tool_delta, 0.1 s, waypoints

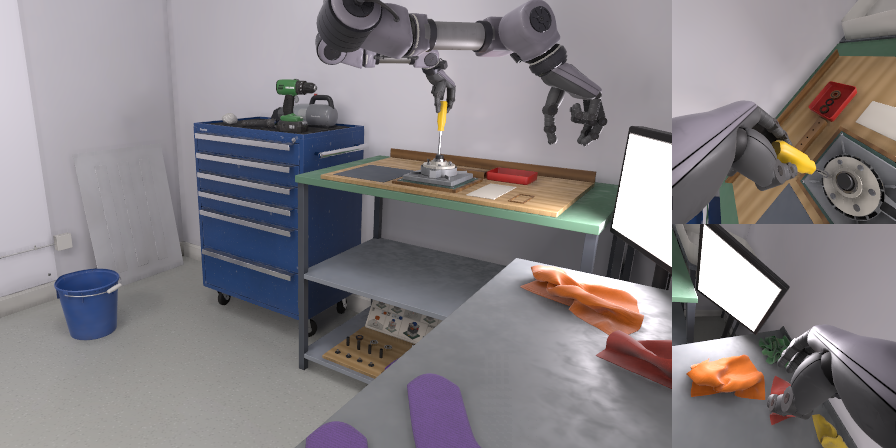R 441 124 1007, 0 100 0, 100 0 -3, 41, tips 15 19 124, 23 75 126, 5 75 125, -11 40 66, -27 38 59. L 369 138 1867, -4 100 3, -79 -1 -61, 20, tips 14 -28 124, 22 -64 125, 5 -62 125, -12 -43 56, -28 -40 50. Base. Camera 1243, 0 29 96, 100 -1 0

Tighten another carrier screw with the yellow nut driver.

R500500500500500500501t500500500i500500500m500501500r500500500l500500500 L500498499499499463486t507463484i498523491m500512495r500500500l500500500 B500500500
